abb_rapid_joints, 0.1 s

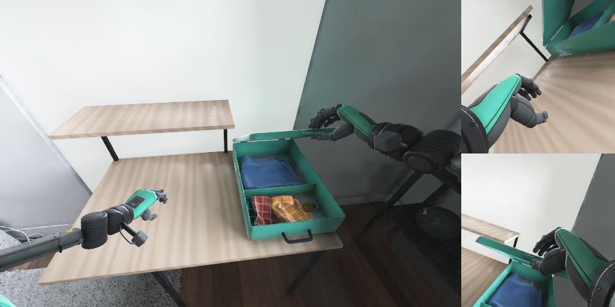R joints 42 74 -43 119 56 -15 43, 534 -175 423, 46 56 -69, 76 16 63, 15, tips 15 31 125, 21 61 125, 4 61 126, -13 62 122, -27 64 110. L joints -8 77 -30 117 -15 -23 80, 431 302 135, 37 -2 -93, -90 26 -36, 40, tips 15 -19 124, 21 -74 125, 4 -75 125, -13 -74 122, -28 -77 109. Torso joints 365. Base. Head 6 37. Camera 97 9 675, 77 8 -63, 11 -99 0
T_ROB_R: MoveAbsJ [42.2,73.9,-43.5,118.6,56.2,-15.2,43.3], vmax, fine, tool0;
T_ROB_R: g_MoveTo 14.8;
T_ROB_R: Set_thumb [15.4,31.4,124.7];
T_ROB_R: Set_index [20.9,61.1,125.5];
T_ROB_R: Set_middle [3.9,61.4,125.7];
T_ROB_R: Set_ring [-12.6,61.9,122.0];
T_ROB_R: Set_little [-27.1,63.8,109.7];
T_ROB_L: MoveAbsJ [-8.3,76.7,-30.0,116.8,-15.1,-22.7,79.8], vmax, fine, tool0;
T_ROB_L: g_MoveTo 40.5;
T_ROB_L: Set_thumb [15.0,-18.8,124.1];
T_ROB_L: Set_index [20.9,-73.8,125.1];
T_ROB_L: Set_middle [4.1,-74.7,125.4];
T_ROB_L: Set_ring [-12.9,-74.3,121.7];
T_ROB_L: Set_little [-27.6,-77.0,109.4];
Set_torso [365.4];
Set_base [0.0,0.0,0.0];
Set_head [6.1,37.4];

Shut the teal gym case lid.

T_ROB_R: MoveAbsJ [41.3,74.3,-43.3,118.8,55.5,-14.5,43.8], vmax, fine, tool0;
T_ROB_R: g_MoveTo 0.0;
T_ROB_R: Set_thumb [14.4,37.4,122.8];
T_ROB_R: Set_index [20.6,61.3,125.6];
T_ROB_R: Set_ring [-12.6,61.8,122.0];
T_ROB_R: Set_little [-27.1,63.9,109.7];
T_ROB_L: MoveAbsJ [-8.2,76.6,-30.1,116.7,-15.0,-22.7,79.7], vmax, fine, tool0;
T_ROB_L: g_MoveTo 41.1;
T_ROB_L: Set_thumb [14.8,-18.5,124.5];
T_ROB_L: Set_little [-27.6,-77.1,109.4];
Set_base [-0.1,0.0,0.0];
Set_head [6.2,37.5];
